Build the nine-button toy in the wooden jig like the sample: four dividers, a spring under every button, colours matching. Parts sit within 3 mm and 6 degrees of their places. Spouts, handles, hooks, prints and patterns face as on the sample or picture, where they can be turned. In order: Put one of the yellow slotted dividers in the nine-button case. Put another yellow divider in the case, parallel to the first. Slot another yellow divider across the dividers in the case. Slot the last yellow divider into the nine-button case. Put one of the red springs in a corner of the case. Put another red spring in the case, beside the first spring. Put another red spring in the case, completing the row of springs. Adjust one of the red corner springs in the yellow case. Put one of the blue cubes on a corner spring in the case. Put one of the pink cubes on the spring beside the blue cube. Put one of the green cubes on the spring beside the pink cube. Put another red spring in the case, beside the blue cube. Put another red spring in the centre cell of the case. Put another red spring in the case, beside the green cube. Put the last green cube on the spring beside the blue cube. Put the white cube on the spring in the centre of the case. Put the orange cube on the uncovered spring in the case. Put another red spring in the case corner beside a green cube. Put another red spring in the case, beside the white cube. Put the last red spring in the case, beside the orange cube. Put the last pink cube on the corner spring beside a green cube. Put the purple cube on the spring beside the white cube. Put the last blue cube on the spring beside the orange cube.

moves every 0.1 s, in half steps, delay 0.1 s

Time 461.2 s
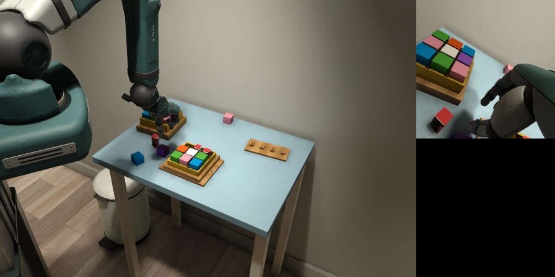C536 R462666490489598514566497576017t515524625i515569625m506544574e452527459

R468496496517524520500
R472496496514520518500
R484498498509512511500
hold
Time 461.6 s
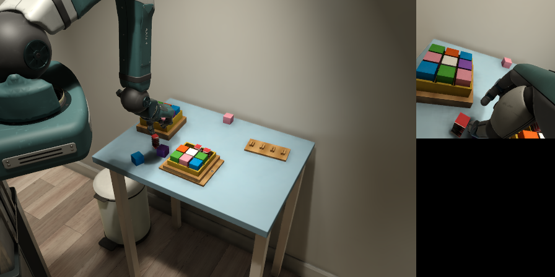C536 R456665490479594528578499563018t515524625i515570625m506544574e450529461

hold
R493512509500498500500
R488526517498496500500
R488538515498494500500
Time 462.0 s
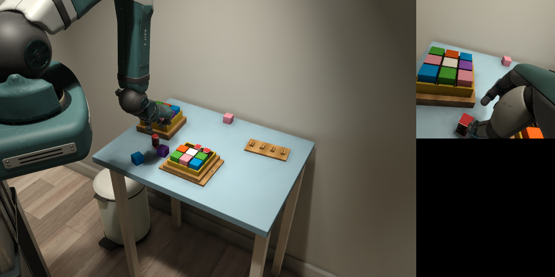C536 R454665490477593530579500562018t515524625i515570625m506544574e449530462

R493540509
R497536504
R500526502
R500514500
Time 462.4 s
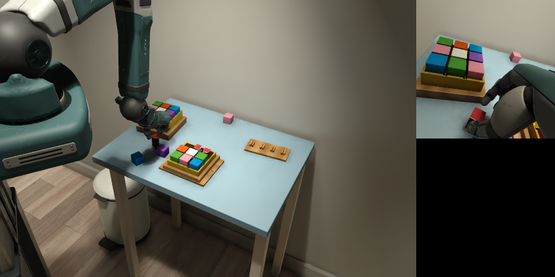C536 R453673493476593528577500564018t515524625i515570625m506544574e448538465

hold
hold
Rt500506500i500496500
hold
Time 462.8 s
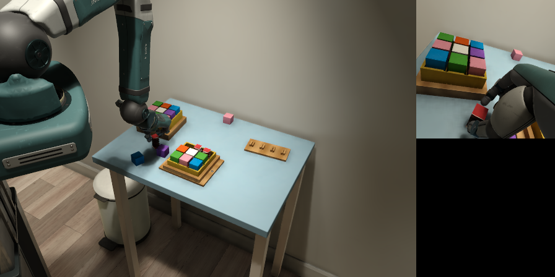C536 R453675493476593528577500564018t515524625i515570625m506544574e449540465

Rt500506500i500496500
Rt500505500i500496500
Rt500504500i500496500
Rt500505500i500496500
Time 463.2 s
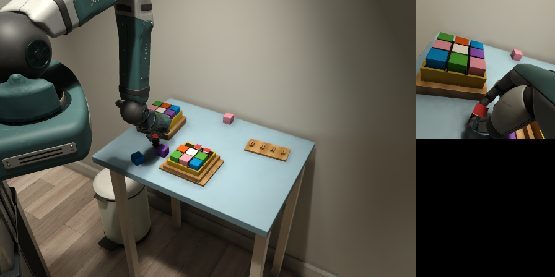C536 R453675493476593528577500564008t515531625i516565625m506544574e449540465

Rt500502499i500499499
Rt500504499i500497499m500500498
Rm500500497
Rt500505499i500495499
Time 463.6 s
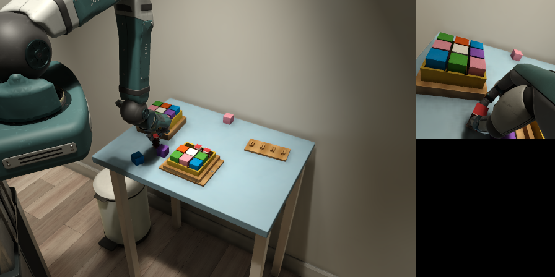C536 R453675493476593528577500564007t515532625i515564625m506544573e449540465

Rm500500497
hold
Rm500500497
R500496500
R502476500498498498500
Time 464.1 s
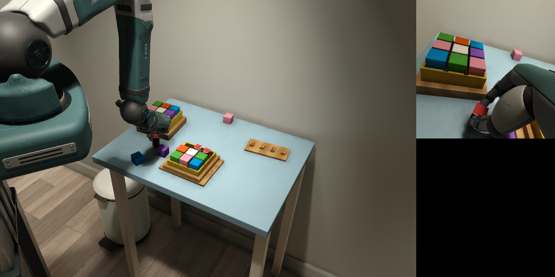C536 R453675493476593528577500564007t515532625i515564625m507544569e449540465

R508454499497494496500
R529448496490488487500
R551458493483482480500
R568484491479480477500
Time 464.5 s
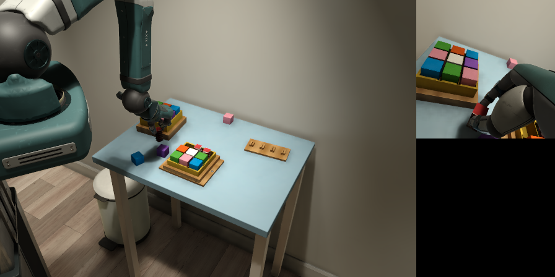C536 R457667492481596522573498568007t515532625i515564625m507544568e449531462

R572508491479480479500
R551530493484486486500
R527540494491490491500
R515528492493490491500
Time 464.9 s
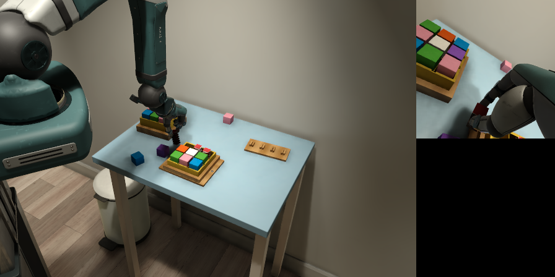C536 R469670490492599508564499577007t515532625i515564625m507544568e456529458

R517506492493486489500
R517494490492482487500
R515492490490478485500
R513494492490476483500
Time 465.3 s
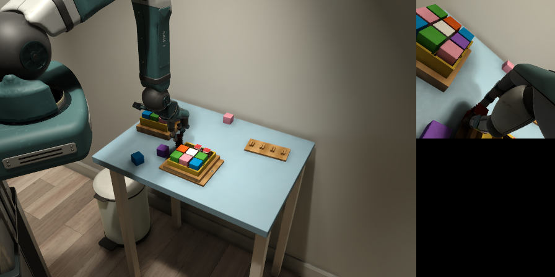C536 R473671488500600501554499584007t515532625i515564625m507544568e458531458

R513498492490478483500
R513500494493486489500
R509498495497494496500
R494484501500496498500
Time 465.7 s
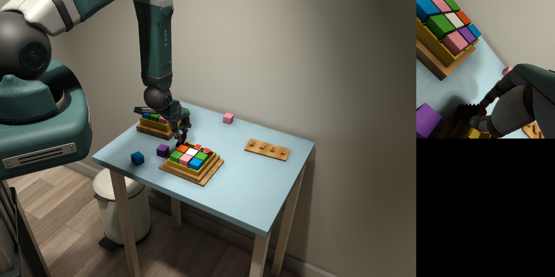C536 R476671486510599496543499590007t515532625i515564625m507544568e459530457

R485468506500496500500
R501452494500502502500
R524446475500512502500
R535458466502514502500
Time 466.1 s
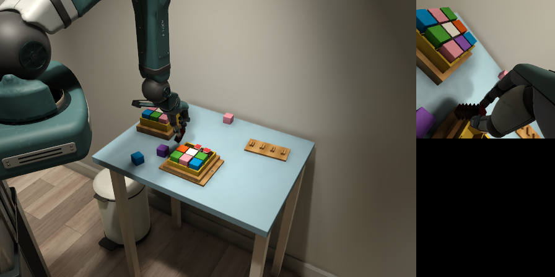C536 R475663486510599496543499590007t515532625i515564625m507544568e457524455

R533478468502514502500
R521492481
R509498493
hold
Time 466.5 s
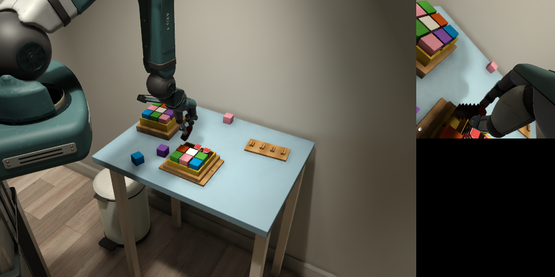C536 R481659481509600496550499587007t515532625i515564625m507544568e460518450

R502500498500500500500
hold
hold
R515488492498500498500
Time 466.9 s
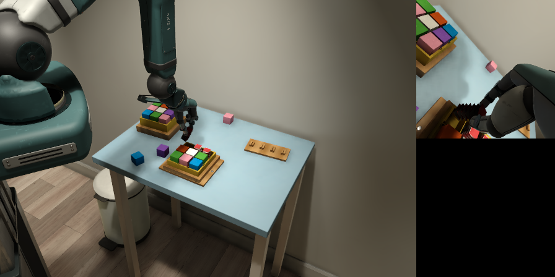C536 R481659480509600496550499586007t515532625i515564625m507544568e460518449

R535476482499502494500
R558480471497504492500
R578492462494504487500
R590508458492502485500
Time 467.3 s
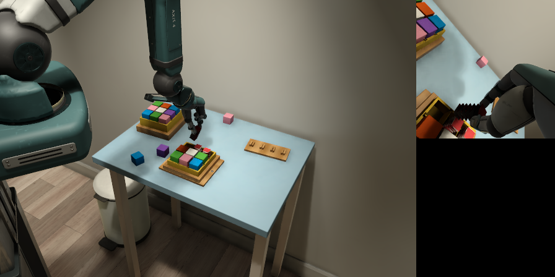C536 R490655476513599494552498586007t515532625i515564625m507544568e463516445

R590522458492502485500
R571546463492498485500
R550566474492494485500
R526568487495494489500
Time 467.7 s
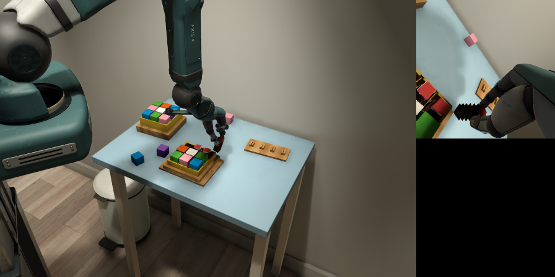C536 R506662468524596489551498586007t515532625i515564625m507544568e473522440

R506556497499496496500
R492528503501502504500
R483504508505508509500
R480492512510514513500
